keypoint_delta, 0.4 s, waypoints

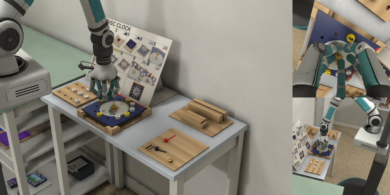R -176 843 1502, -1 100 1, 94 1 35, 26, tips 0 -21 146, 20 -7 146, 12 17 146, -12 17 146, -20 -7 147. Base. Camera 923, -1 49 87, 100 1 0

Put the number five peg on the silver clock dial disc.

R427516629496500511511500488t500500500i500500500m500500499r500501501l501500500 B500500500
